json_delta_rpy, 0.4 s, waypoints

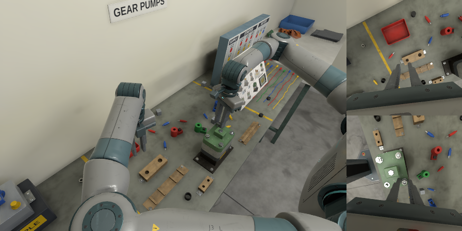R 496 -88 158, 0 0 -100, 94 -35 0, 27. L 640 258 171, 0 -1 -100, -26 -97 1, 27. Base. Camera 271 525 777, 45 -56 -69, -76 -65 4

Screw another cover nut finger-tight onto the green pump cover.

{"right": {"position": {"x": -0.3, "y": -0.3, "z": 0.1}, "rotation": {"roll": 0.0, "pitch": -0.2, "yaw": -12.3}, "grip": 0.00}}
